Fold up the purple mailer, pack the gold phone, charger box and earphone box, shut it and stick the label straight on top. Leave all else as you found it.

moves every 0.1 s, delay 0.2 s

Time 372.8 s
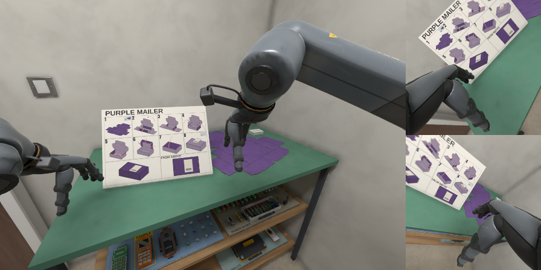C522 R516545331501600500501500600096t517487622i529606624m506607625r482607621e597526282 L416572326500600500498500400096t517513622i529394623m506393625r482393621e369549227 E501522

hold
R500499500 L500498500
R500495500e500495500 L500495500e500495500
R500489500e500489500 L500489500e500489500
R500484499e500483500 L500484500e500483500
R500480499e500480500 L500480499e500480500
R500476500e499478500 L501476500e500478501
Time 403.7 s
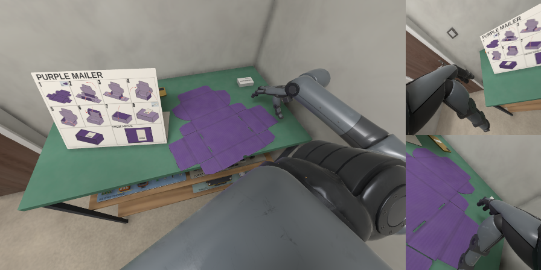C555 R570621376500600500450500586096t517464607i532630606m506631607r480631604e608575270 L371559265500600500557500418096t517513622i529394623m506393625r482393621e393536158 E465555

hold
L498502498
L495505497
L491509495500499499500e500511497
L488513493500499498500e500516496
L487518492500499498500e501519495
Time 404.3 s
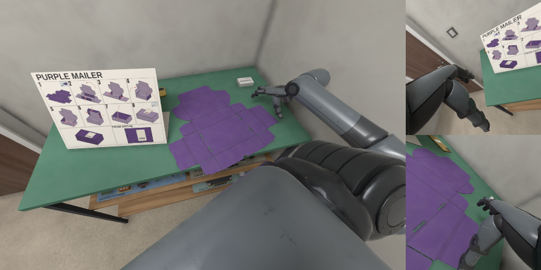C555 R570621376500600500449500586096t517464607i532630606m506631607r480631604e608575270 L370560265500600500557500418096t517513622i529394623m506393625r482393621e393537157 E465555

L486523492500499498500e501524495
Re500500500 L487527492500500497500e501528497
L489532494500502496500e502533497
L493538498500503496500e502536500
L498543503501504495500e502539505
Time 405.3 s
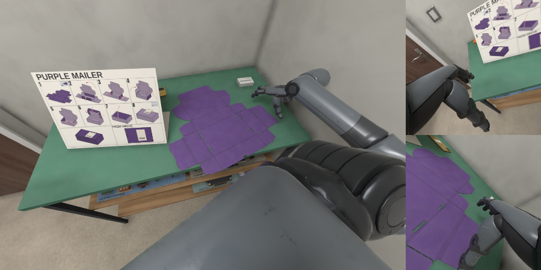C555 R570621376500600500449500586096t517464607i532630606m506631607r480631604e608575270 L366596265515599499547492412096t517513622i529394623m506393625r482393621e394570159 E465555

L553542545502520496500e505542536
L563536549503522497500e507540541
L572529550505524499500e509536544
L580521549506526500500e511532547
L586513546506528502500e512526550
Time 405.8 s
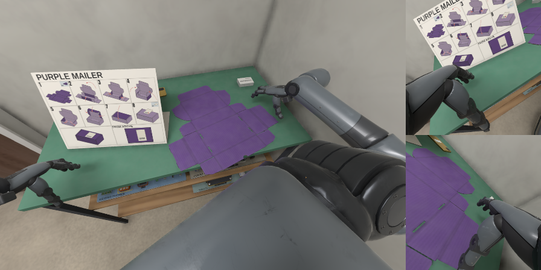C555 R570621376500600500449500586096t517464607i532630606m506631607r480631604e608575270 L393618287521598497513494401096t517513622i529394623m506393625r482393621e396593177 E465555

L589506541507528503500e513521550
L590500534508528504500e514517549
L589496526509528505500e515512546
L586493518509527506500e515508544
L581491511510525507500e516505540
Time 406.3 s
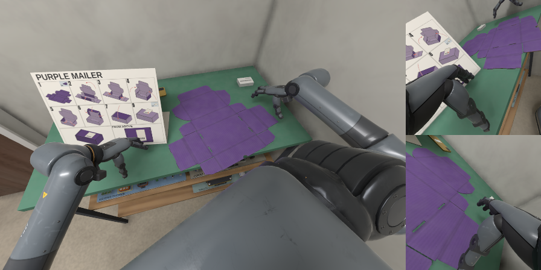C555 R570621376500600500449500586096t517464607i532630606m506631607r480631604e608575270 L439622309515599499462505408096t517513622i529394623m506393625r482393621e402606204 E465555

L574491505510523507500e515502536
L566492500509522506500e514500532
L557493495508519506500e513499527
L548494493507516505500e512498522
L538495493506513504500e510498518
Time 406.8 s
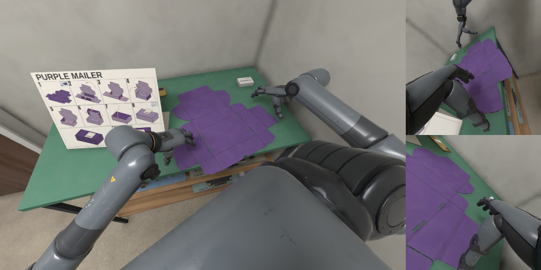C555 R570621376500600500449500586096t517464607i532630606m506631607r480631604e608575270 L478618314504599512425511435096t517513622i529394623m506393625r482393621e410608225 E465555

L528496494504510503500e508498513
L519497495503507502500
L510499497502504501500
hold
hold
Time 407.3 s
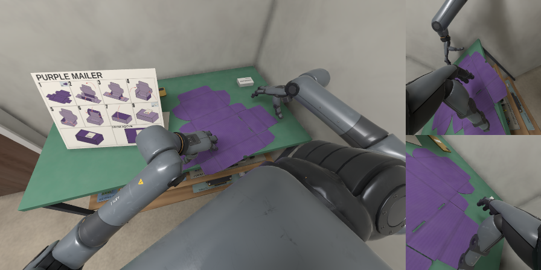C555 R570621376500600500449500586096t517464607i532630606m506631607r480631604e608575270 L495616311500598521413510451096t517513622i529394623m506393625r482393621e415607235 E465555

hold
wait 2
Lm500510501r500504501
Lm500534493r502523499
Li500501500m500555472r505557482
Lm500551457r505561457
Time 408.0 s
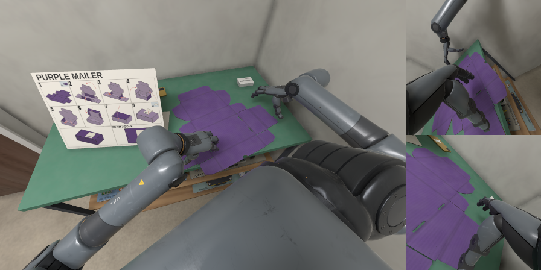C555 R570621376500600500449500586096t517464607i532630606m506631607r480631604e608575270 L495616311500598521413510452096t517513622i529394623m506395625r482394621e415607235 E465555

Lm500530461r503542451
Lm500510478
hold
Lm500500494r500501494
Ri500500501 Lm500500496r500499495
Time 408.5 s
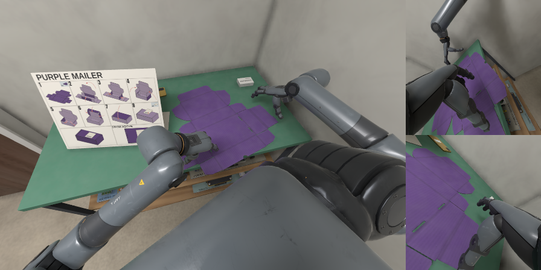C555 R570621376500600500449500586096t517464607i532630606m506631607r480631604e608575270 L495616311500598521413510452071t517513622i529395624m506456581r487460574e415607235 E465555

Rt500502503i500496505m500489505r500496502
Rt500509508i499488511m500453507r503473510
Rt500518513i498479515m500424487r506429499
Rt500520512i498479513m500428467r507418472
Rt500516508m500456461r505439454
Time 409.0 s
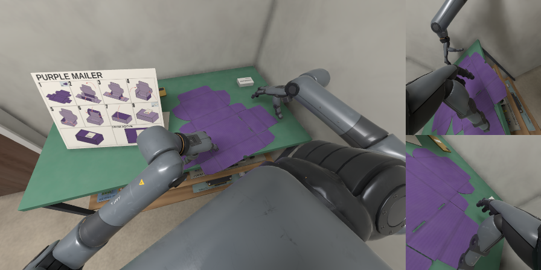C555 R570621376500600500449500586096t517466610i531626611m506617613r480624607e608575270 L495616311500598521413510452071t517513622i529395624m506456575r487460567e415607235 E465555

hold
Rm500495491
Rm500499498r500499494
R498500501500497500500t499503501i499492501 L499500503t500496501i499509501
R493500505501490500500t500509501i499486501r500500499 L494501511t500491502i499514502
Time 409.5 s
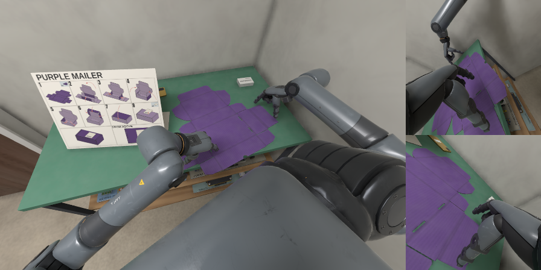C555 R570621376500600500449500586071t517487622i529606624m506544576r487541569e608575270 L495616311500598521413510452071t517513622i529395624m506456575r487460567e415607235 E465555

R488500509501484501500t500514501i499485499 L490503519t500489502i499516498
R486501510501482501500t500511501i499488494 L488504523t500488500i499513492
R486501510501481501500t499510497i499487486 L488504523t500489496i499512487
R486500509502481502500t500510491i500489486 L488504522t500490492i500509487
R486499508502481502500t500513484i500496493 L489504522t500488485i500504493
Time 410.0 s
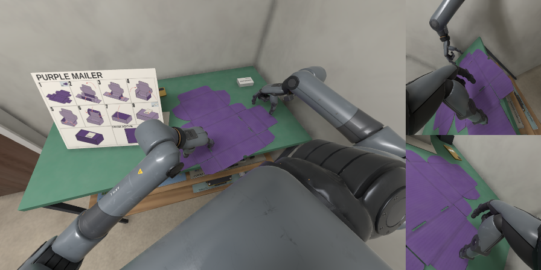C555 R566621379499600501433499575050t517500623i527588623m506544575r487540567e607575276 L492617318500598521413510452050t517502624i527413622m506456575r487460567e415605237 E465555

R486500508501481501500t500509489i500501500 L489504522t500490491i500500501
R487501509501481501500t500502501i500497498m500500498r500500499 L488504522t500492500i499507498m500500498r500500498
R488501509502482502500t500499500i500498497m500500499r500499500 L488505522t500501499i500501498m500500499r500501500
R488501508502482502500t500500499i500499500r500499500 L488505522t500498499i500503499r500500499
R488502507501481501500t500500497i500501500m500500501r500500501 L489506521t500501495i500497499m500500501r500500501
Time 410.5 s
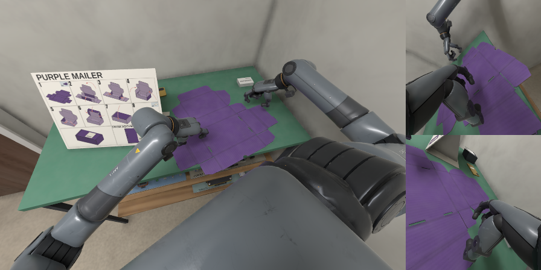C555 R558622384497600503412496547031t517514611i527579612m506544575r487540567e604575288 L485620330500598521413510452029t517485612i527422612m506456575r487460566e414602242 E465555

R488503507501481501500t500501497 L489506521t500499496
R489504507501481501500t500501501i500497498m500501500r500501499 L490507520e496490510
R490505507502481501500t500504501i499495498m500500497r500500497 L491509518t500500498e493488510
R490506507502482502500t500498501i500501500m500500499r500500499 L491511515e496491507
R491508505501482502500t500500497i500502500m500500501r500500501 L493511512
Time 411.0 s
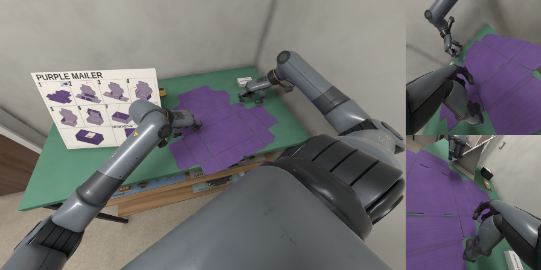C555 R552623388493600504401493513030t517514610i527577609m506544575r487540567e598576300 L480623341500598521413510452028t517484609i527423609m506456575r487460567e414597248 E465555

R493510503501481501500m500500502 L495512511
R495511502501481501500t500501497i500501500 L496512509
R497512500502482501500 L497510505e499498502
R499511498502482501500 L498509502e496496501
R501508496501481501500 L499508501e495496501
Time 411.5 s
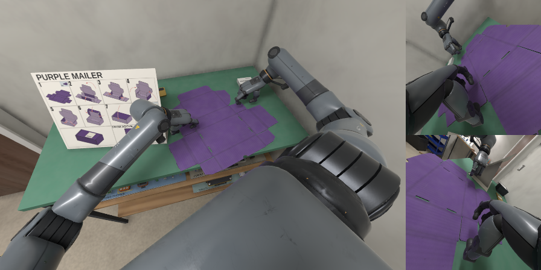C555 R548628391489599504403490478029t517515608i527577609m506544575r487540567e589578311 L476629348500598521413510452028t517484608i527423609m506456575r487460567e414595251 E465555

R501505496501483501500 L499507501500499499500e496496501
hold
R500500499500497500500 L500501500500500500500
hold
hold
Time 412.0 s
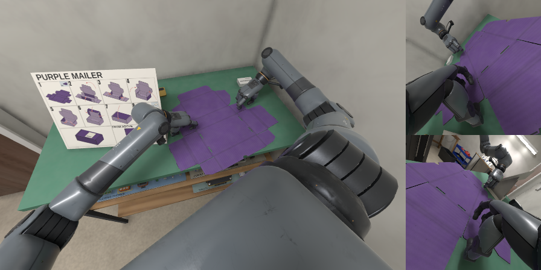C555 R548632389486599503413490452029t517515608i527577609m506544575r487540567e583579316 L476633349501598521413511451028t517484608i527423609m506456575r487460567e412593251 E465555

R502508500 L501503498
R503514501 L502507497
R502511501 L502506497
hold
hold
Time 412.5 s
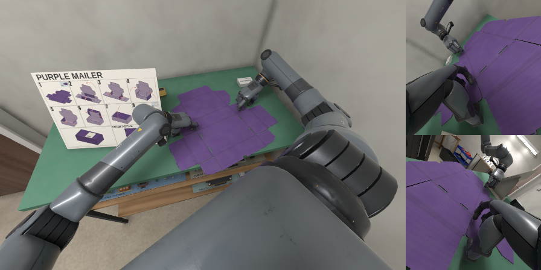C555 R548635389487599503413490451029t517515608i527577609m506544575r487540567e582579317 L476634348500598521413510452028t517484608i527423609m506456575r487460567e412594251 E465555

hold
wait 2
R500500500 L500500500
R500501500 L500501500
hold
R499501499 L500501500
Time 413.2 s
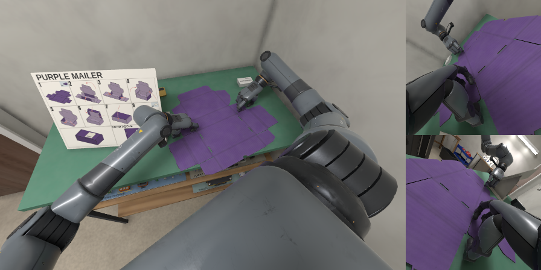C555 R549636390487599503413490451029t517515608i527577609m506544575r487540567e582580317 L476635348500598521413510452028t517484608i527423609m506456575r487460567e412594251 E465555

R499502499 L500501500
R500502500 L500502500
hold
L500501501
L501501501
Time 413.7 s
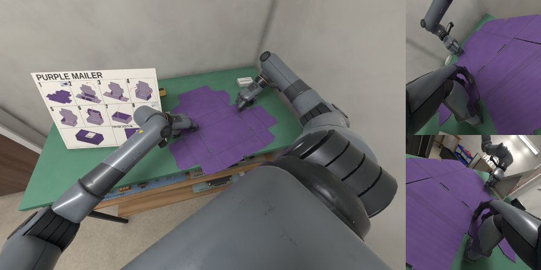C555 R549637390487599503413490451029t517515608i527577609m506544575r487540567e582580318 L476636348500598521413510452028t517484608i527423609m506456575r487460567e413594251 E465555

L501501501
hold
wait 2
L500501500
hold
L499502501
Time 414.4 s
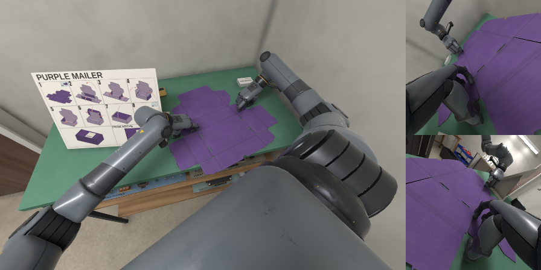C555 R549637390487599503413490451029t517515608i527577609m506544575r487540567e582580318 L477637348500598521413511452028t517484608i527423609m506456575r487460567e413594251 E465555

L499502501
hold
Rt500499501 L500502500
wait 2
R499501499 L501502501
R497502498 L503501502
R495502498 L504501503t500501500
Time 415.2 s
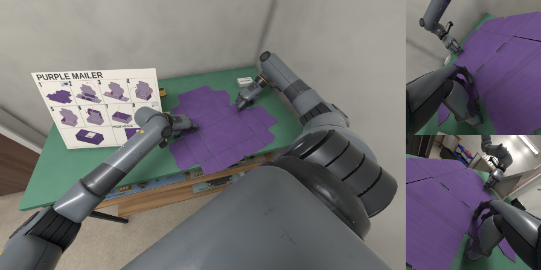C555 R549637390487599503413490451029t517515608i527577609m506544575r487540567e582580318 L476637349500598521413511452028t517484608i527423609m506456575r487460567e413594251 E465555

R495502497 L505502503
R495502497 L504501503
R495502497 L505502502
R495502497 L505502503
R500501501500500500500t500501500 L500501500
